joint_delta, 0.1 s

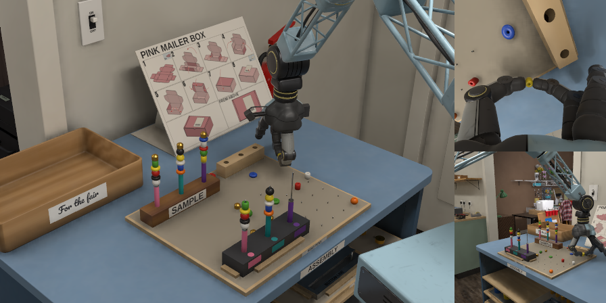R joints 3 57 -4 82 4 38 10, 848 -68 37, 6 -2 -100, 96 -29 6, 10, tips 0 -20 158, 30 114 166, 0 14 160, -30 112 167. Torso joints 617. Camera -453 796 919, 77 -42 -49, -47 -88 1

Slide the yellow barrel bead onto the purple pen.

R500500500499500501500490t500502500i500499501m500497499r500499500
